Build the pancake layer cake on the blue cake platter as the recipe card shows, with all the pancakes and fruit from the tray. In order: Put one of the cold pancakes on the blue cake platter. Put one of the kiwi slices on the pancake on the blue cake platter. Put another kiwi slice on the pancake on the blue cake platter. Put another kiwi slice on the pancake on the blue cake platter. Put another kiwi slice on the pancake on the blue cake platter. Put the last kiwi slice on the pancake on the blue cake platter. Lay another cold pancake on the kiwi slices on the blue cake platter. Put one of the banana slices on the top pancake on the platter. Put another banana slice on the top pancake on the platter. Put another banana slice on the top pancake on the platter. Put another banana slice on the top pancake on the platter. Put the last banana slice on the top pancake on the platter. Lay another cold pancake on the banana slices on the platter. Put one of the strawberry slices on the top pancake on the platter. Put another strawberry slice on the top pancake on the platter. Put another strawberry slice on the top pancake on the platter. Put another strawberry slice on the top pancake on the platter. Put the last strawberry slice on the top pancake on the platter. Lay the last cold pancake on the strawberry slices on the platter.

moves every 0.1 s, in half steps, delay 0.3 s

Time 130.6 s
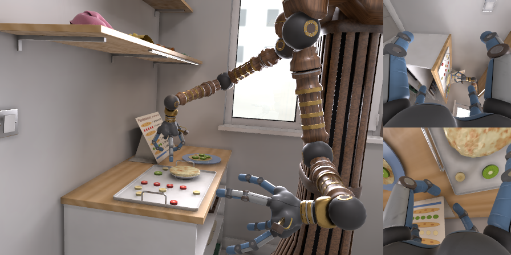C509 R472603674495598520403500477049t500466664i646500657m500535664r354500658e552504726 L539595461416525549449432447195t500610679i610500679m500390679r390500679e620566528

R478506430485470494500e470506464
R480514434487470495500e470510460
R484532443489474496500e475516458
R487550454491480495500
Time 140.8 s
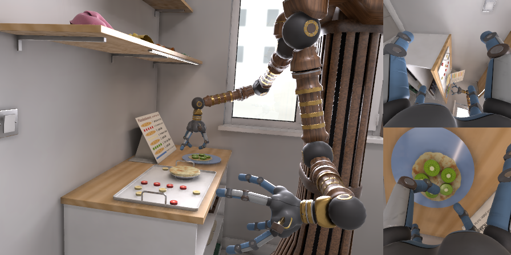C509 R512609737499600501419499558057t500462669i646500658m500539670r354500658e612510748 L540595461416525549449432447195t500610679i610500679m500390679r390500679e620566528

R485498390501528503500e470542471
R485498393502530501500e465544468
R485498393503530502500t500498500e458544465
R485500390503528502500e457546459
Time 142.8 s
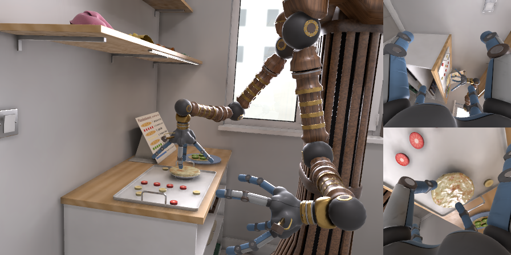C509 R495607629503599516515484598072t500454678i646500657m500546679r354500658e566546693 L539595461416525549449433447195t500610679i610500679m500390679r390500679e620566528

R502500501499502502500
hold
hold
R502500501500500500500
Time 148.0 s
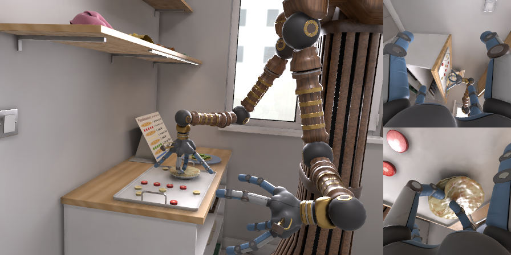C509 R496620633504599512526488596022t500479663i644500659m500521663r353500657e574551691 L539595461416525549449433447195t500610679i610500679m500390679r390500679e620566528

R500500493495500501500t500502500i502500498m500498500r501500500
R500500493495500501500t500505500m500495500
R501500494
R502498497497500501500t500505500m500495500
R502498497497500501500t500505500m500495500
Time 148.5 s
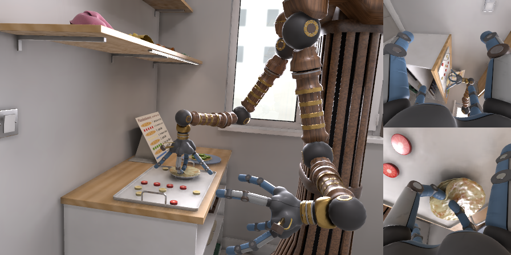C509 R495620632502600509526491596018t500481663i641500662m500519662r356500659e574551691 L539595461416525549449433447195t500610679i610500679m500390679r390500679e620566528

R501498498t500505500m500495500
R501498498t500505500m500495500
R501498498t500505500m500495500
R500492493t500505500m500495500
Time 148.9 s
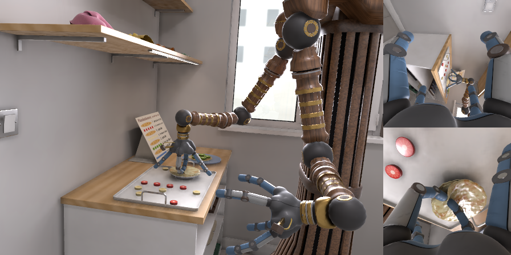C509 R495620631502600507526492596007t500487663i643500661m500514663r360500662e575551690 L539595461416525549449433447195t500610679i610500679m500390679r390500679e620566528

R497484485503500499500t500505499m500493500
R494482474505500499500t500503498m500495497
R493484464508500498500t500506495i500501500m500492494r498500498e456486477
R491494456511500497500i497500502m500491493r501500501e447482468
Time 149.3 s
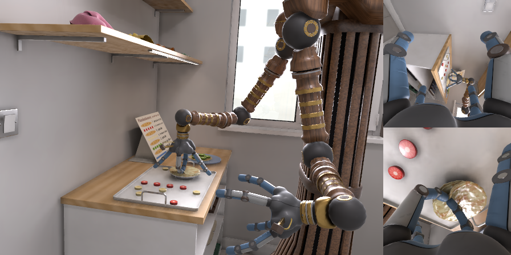C509 R495619629502600508526492596000t500491665i643500661m500511665r360500662e574551690 L539595461416525549449433447195t500610679i610500679m500390679r390500679e620566528

R490504453513500498500i495500504r502500502e444484457
R492512454515500497500i496500503r502500501e449486452
R491512463515500497500i501500499r502500501e452484454
R496508479511500497500t500504496i505500496m500494495r499500499
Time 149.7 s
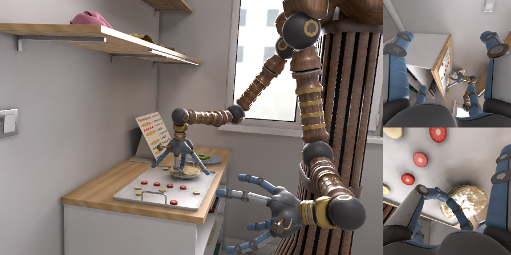C509 R492617621504599515526485595000t500491665i639500664m500511666r362500664e565549685 L539595461416525549449433447195t500610679i610500679m500390679r390500679e620566528

R500504496508500498500t500502497i505500496m500497496r493500495
R503500506507500500500t500494497i512500490m500504497r491500492
R504496509507500500500t500499498m500499498
R504496509510500499500t500494499m500505499
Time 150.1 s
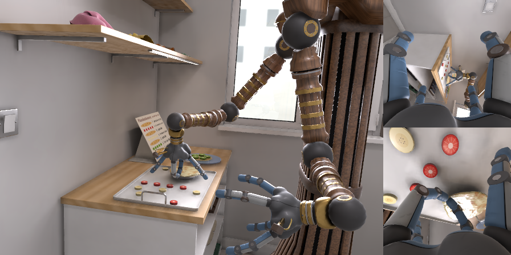C509 R491620614507597525525474593000t500491665i635500667m500511665r363500665e555546675 L539595461416525549449433447195t500610679i610500679m500390679r390500679e620566528

R503498506510500499500t500497500m500503500r497500498
R505498507508498498500t500492500i504500496m500509500
R506498510506498497500t500498500m500503500
R505498512505500499500t500494500m500507500r501500501
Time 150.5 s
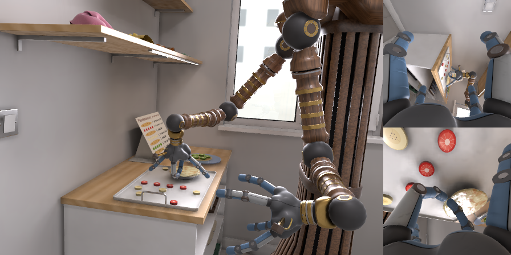C509 R491619616508595530525469592004t500488662i643500660m500512663r355500658e553544673 L539595461416525549449432447195t500610679i610500679m500390679r390500679e620566528

R505498512504500500500t500497500i504500496m500503500
R505498512504500500500t500492500m500508500
R505496512505500499500t500497500m500503500
R503496511t500493500m500507500
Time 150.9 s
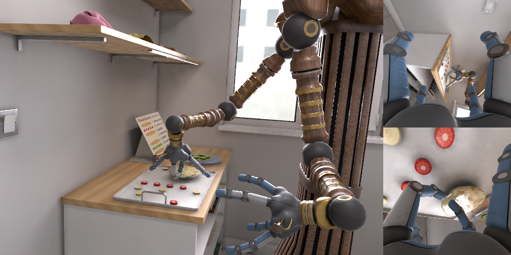C509 R492619618509593536524463590019t500480662i643500660m500519662r354500657e552544672 L539595461416525549449433447195t500610679i610500679m500390679r390500679e620566528

R504498509503500499500t500498500m500503500
R504498509503500499500t500493500m500508500
R506498510503500499500t500498500m500503500
R505496512503500499500t500493501m500508502
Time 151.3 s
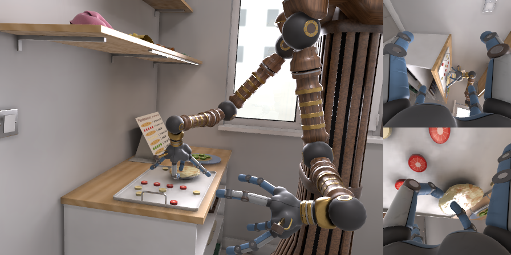C509 R492619620510592538524460589032t500474663i643500660m500526662r354500658e552544673 L539595461416525549449433447195t500610679i610500679m500390679r390500679e620566528

R504496509503500499500t500497501m500503500
R504496509t500494504m500507506
R505496507t500493508m500507507
R504498505t500495506m500506507
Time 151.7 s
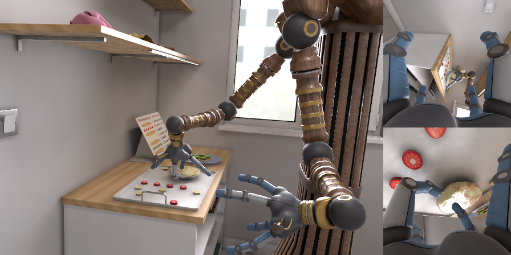C509 R493618623511591540523458588044t500468663i643500660m500532663r354500658e552544673 L539595461416525549449433447195t500610679i610500679m500390679r390500679e620566528

Rt500495505e495494501
R501500503t500499501
Rt500498501
Rt500501499
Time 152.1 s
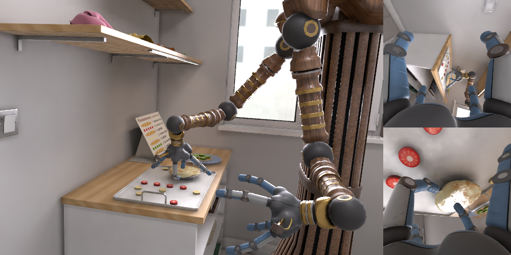C509 R493618624511591541523458588058t500461670i643500660m500539670r354500658e553544674 L539595461416525549449433447195t500610679i610500679m500390679r390500679e620566528

Rt500502498
R503500502t500501499
R504506505503500499500
R505514507505500499500t500499501
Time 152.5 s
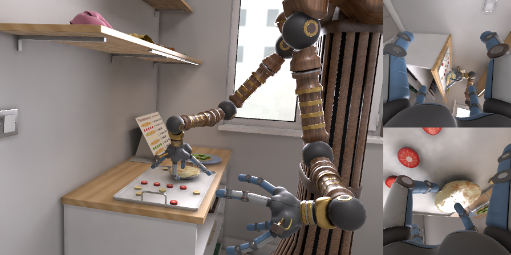C509 R493618624511591541523458588060t500460671i643500660m500540671r354500658e552543674 L539595461416525549449433447195t500610679i610500679m500390679r390500679e620566528

R505514512
R507510516502500501500
R507504520
R507500520t500501499i503500497
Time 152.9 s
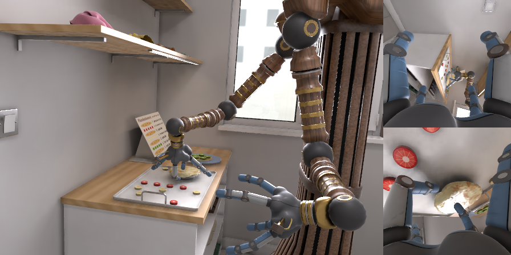C509 R494620625512589543523455586060t500461671i643500660m500540671r354500658e552543673 L539595461416525549449433447195t500610679i610500679m500390679r390500679e620566528

R505494512i504500496m500499499
R503492502496500500500t500503496i503500497m500497496
R502492501492500502500t500502499i503500497m500497499r501500500
R503492502489500503500t500504498i499500500m500494498r504500503
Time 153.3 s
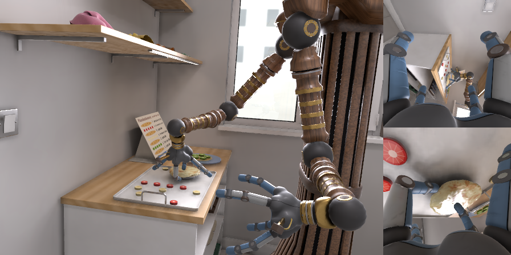C509 R495621628511589543523455586059t500461670i643500660m500540671r354500658e554544676 L539595461416525549449433447195t500610679i610500679m500390679r390500679e620566528

R505494503487500502500t500501498i504500497m500497496r499500499e513504521
R503496506486500504500t500502498m500500499r498500499
R500494507488500505500t500501500i504500496m500498498r502500502
R503492506489502503500t500501499i504500496m500498497r501500500
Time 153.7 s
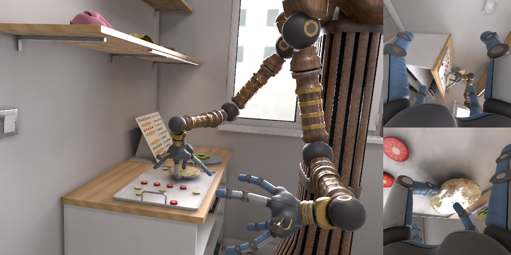C509 R495620628510592538524461589051t500464668i640500663m500535668r356500659e557545678 L539595461416525549449433447195t500610679i610500679m500390679r390500679e620566528

R503494506490502501500t500503496r499500499
R503494506489500503500t500503496m500498497r496500496
R504496509489500503500t500503498m500497499
R506498510489500503500m500495500
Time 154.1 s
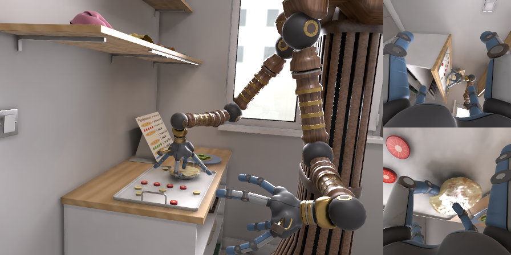C509 R495619629508595529525470592047t500466666i641500662m500533664r359500662e561547683 L539595461416525549449433447195t500610679i610500679m500390679r390500679e620566528

R504502509489500503500
R503502506492500502500t500504500m500495500
R503502506492500502500t500498499m500499499e511500513
R504502505492500502500t500502498i503500497m500494497r497500497
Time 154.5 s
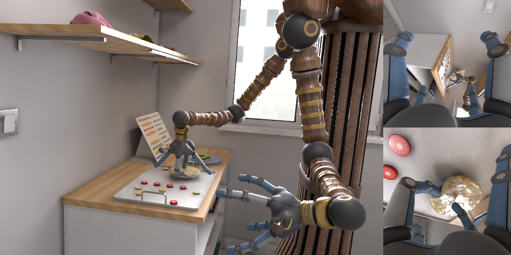C509 R495619630506598521525478594040t500469663i641500662m500529663r359500662e566548687 L539595461416525549449433447195t500610679i610500679m500390679r390500679e620566528

R502500504495500501500t500505500i505500495m500496500r495500496
R503500502495500501500t500505501m500496501
R502502504495500501500t500504501
R501502503495500501500t500505500i506500495m500498500
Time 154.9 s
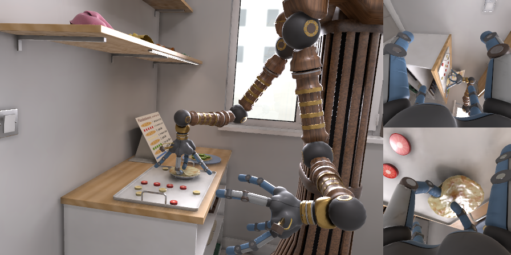C509 R495619631504599516526483595036t500469662i641500662m500526662r359500662e570549690 L539595461416525549449433447195t500610679i610500679m500390679r390500679e620566528

R502500501t500502498i505500495m500497498r498500498
Rt500502500i505500495m500499500r498500498
Rt500501499i502500498m500498499
Rt500503499i497500502m500496498r500500499
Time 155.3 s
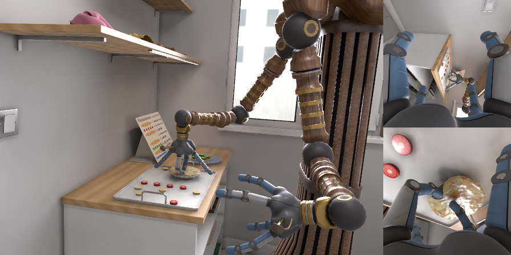C509 R495620631503599512526488596025t500477663i642500661m500521663r356500659e572550690 L539595461416525549449433447195t500610679i610500679m500390679r390500679e620566528

Rt500504500i501500499m500498500r497500497
R502500501496500502500t500501500i500500501m500499500r498500498
R500502500492500502500t500500501i503500498m500500502r495500495
R502502501493500500500m500501501
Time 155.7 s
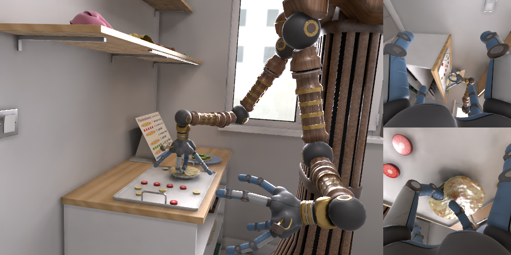C509 R495620631503599512526488596019t500479662i643500659m500518661r358500661e572550690 L539595461416525549449433447195t500610679i610500679m500390679r390500679e620566528

R503500499495500501500t500502499i497500502m500498499r497500497
R502500497t500502500i499500500m500498500r495500496
R502500497497500501500t500504500i501500499m500496500
R500500496497500501500t500504501m500496501
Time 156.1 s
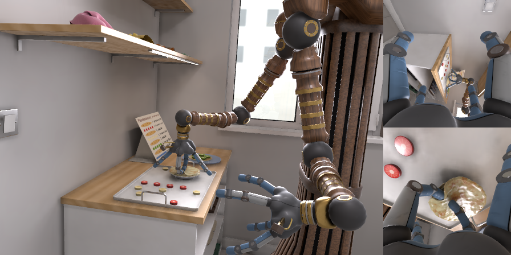C509 R495620631502600508526492596019t500480663i646500657m500518663r359500662e574551691 L539595461416525549449433447195t500610679i610500679m500390679r390500679e620566528

R500498496497500501500t500504500m500496500
Rt500505500m500495500
Rt500505500m500495500
Rt500505500m500495500
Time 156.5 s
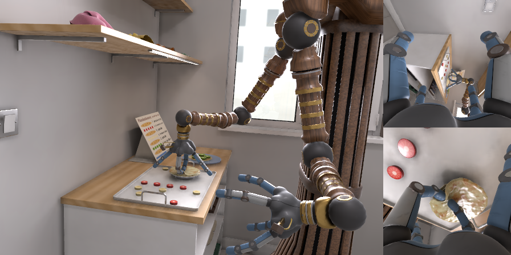C509 R495621630502600506526494596012t500484663i646500657m500515663r356500660e575551691 L539595461416525549449433447195t500610679i610500679m500390679r390500679e620566528

Rt500505500m500495500
Rt500505500m500494501
Rt500505499m500493500
Rt500504497i498500501m500494496r499500499
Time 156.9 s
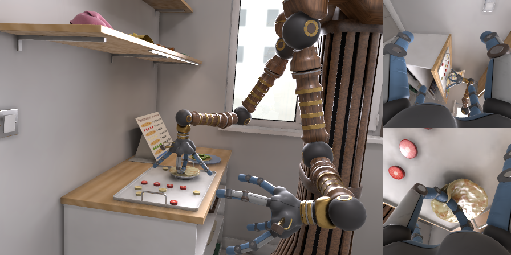C509 R495621630502600505526495596001t500490663i646500657m500510664r356500659e575551691 L539595461416525549449433447195t500610679i610500679m500390679r390500679e620566528

Rt500506495i494500505m500491493r502500502
Ri492500506r505500504
R502492501502500501500i492500506r506500505
R502484501503500499500i492500506r505500504
R503476502500500500500i494500505r502500502
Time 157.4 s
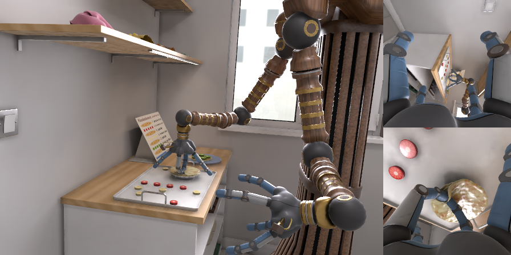C509 R495620630502600505526495596000t500490665i644500659m500509666r356500660e575551691 L539595461416525549449433447195t500610679i610500679m500390679r390500679e620566528

R504470505497500501500i494500504e498494512
R504458509497500501500i493500505e499492518
R504444514495500501500i493500504e500492516
R505432519r501500500e502492520
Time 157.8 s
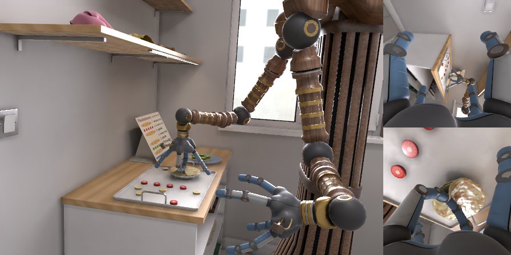C509 R495618629501600506526494596000t500490665i635500666m500509666r365500667e575551691 L539595461416525549449433447195t500610679i610500679m500390679r390500679e620566528

R508430523496500500500r501500501e501490522
R505454515r502500502e499492513
R503482506r504500502
Rr501500500
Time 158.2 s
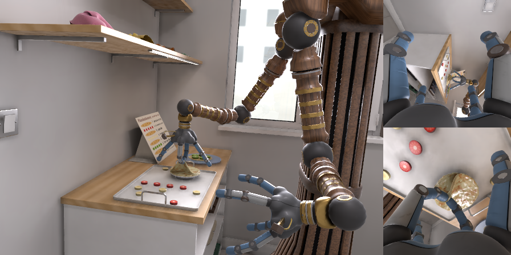C509 R496606632500600503526497597000t500490665i627500671m500509666r365500667e576550695 L539595461416525549449433447195t500610679i610500679m500390679r390500679e620566528

Rr501500500
Rr504500502
Rr506500504
hold
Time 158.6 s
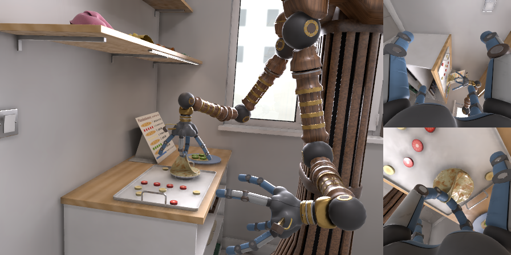C509 R496600634501600502526498597000t500490665i626500671m500509666r369500669e576549697 L539595461416525549449432447195t500610679i610500679m500390679r390500679e620566528

hold
hold
R503470511499500502500
R506438522496500502500e500490521
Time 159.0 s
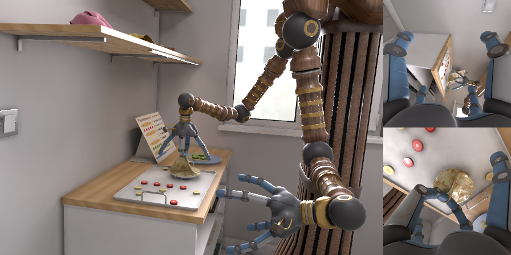C509 R496600634501600502526498597000t500490665i626500671m500509666r373500671e576549697 L539595461416525549449433447195t500610679i610500679m500390679r390500679e620566528

R510422527e493484524
R509420528e485478526
R508420523e471460539
R505418519e457440556
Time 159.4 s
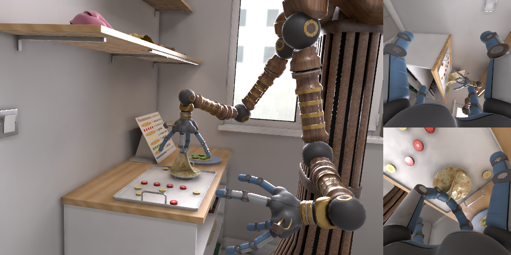C509 R497594636500600501526500597000t500490665i626500671m500509666r374500672e576548699 L539595461416525549449433447195t500610679i610500679m500390679r390500679e620566528

R505418515e451426562
R505420515e452420560
R505422515498500499500e459416560
R506428517496500500500e468414560
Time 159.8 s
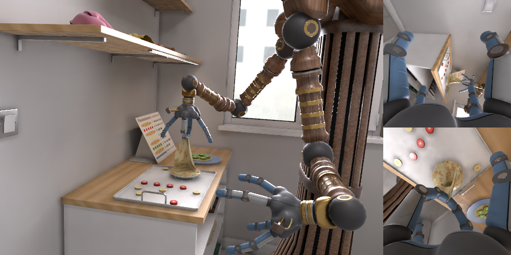C509 R498576641499600500526500597000t500490665i626500671m500509666r374500672e571540708 L539595461416525549449432447195t500610679i610500679m500390679r390500679e620566528

R511442529e486414565
R517456542e501414570
R521464556497500498500e519412575
R524468567e539432568
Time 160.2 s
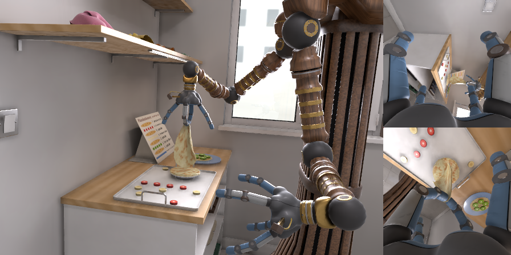C509 R499560644499600499526501597000t500490665i626500671m500509666r374500672e562522721 L539595461416525549449432447195t500610679i610500679m500390679r390500679e620566528

R527476578e557458558
R529484583498500499500e567448564
R529492586e574450561
R531496587498500499500e582472547
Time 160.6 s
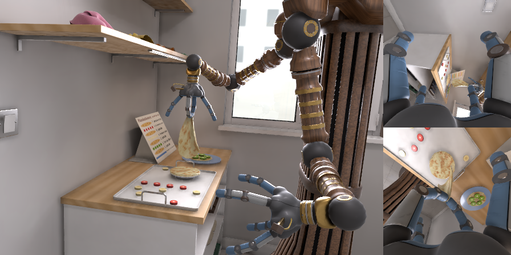C509 R503552655499600498526502597000t500490665i626500671m500509666r374500672e567505736 L539595461416525549449432447195t500610679i610500679m500390679r390500679e620566528

R531500587e584494534
R529500586497502501500e583492529
R528504580
R528510576
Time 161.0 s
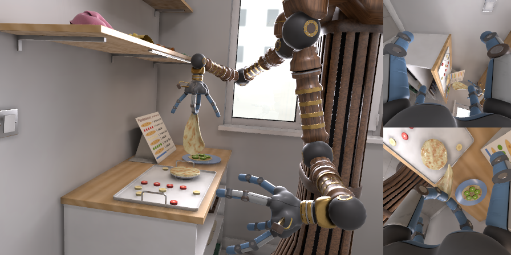C509 R509550674499600497525504597000t500490665i626500671m500509666r374500672e583496748 L539595461416525549449432447195t500610679i610500679m500390679r390500679e620566528

R524518567
R521524556500500500500
R516524544e545502505
R513522537500500500500e536498505
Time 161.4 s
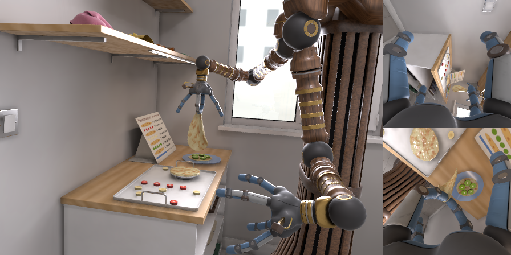C509 R515551692499600495526505596000t500490665i626500671m500509666r374500672e601496753 L540595461416525549449432447195t500610679i610500679m500390679r390500679e620566528

R511520529500500500500
R510516519
R508510514500500500500
R505506507
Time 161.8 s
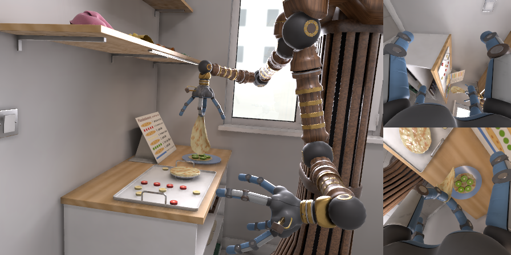C509 R519557703499600494526506596000t500490665i626500671m500509666r374500672e612497754 L539595461416525549449432447195t500610679i610500679m500390679r390500679e620566528

R503502502
hold
hold
hold
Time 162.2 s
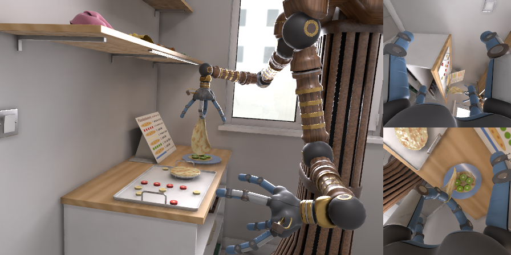C509 R520560706499600494526507596000t500490665i626500671m500509666r374500672e615498754 L539595461416525549449432447195t500610679i610500679m500390679r390500679e620566528

R502498497499500502500
hold
hold
R501506498
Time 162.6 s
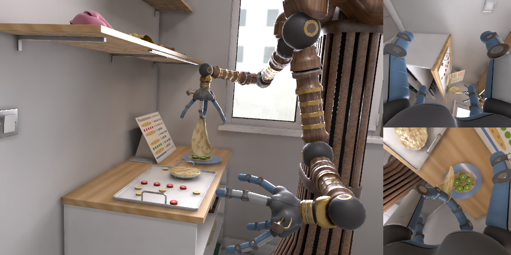C509 R520560707499600494526506596000t500490665i626500671m500509666r374500672e615498754 L539595461416525549449432447195t500610679i610500679m500390679r390500679e620566528

R501516498
R502528504497500501500
R503534511
R504534521497500501500
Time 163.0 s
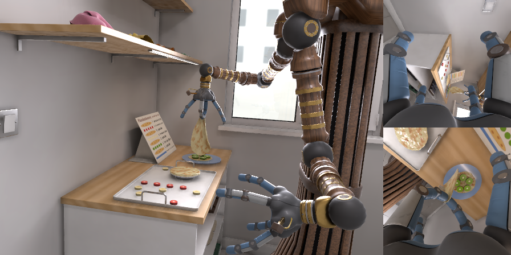C509 R520560706498600493526507596000t500490665i626500671m500509666r374500672e616499753 L539595461416525549449432447195t500610679i610500679m500390679r390500679e620566528

R504528532e519504499
R505522544499500502500e522498501
R507520548499500502500e523500500
R506520545497500501500e522502499
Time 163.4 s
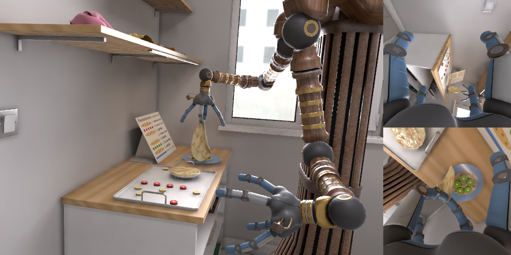C509 R520567708498600492526509596000t500490665i626500671m500509666r374500672e619502752 L539595461416525549449432447195t500610679i610500679m500390679r390500679e620566528

R506518545e519500499
R506516542499500502500e517500498
R504518541499500502500e514502499
R506522538
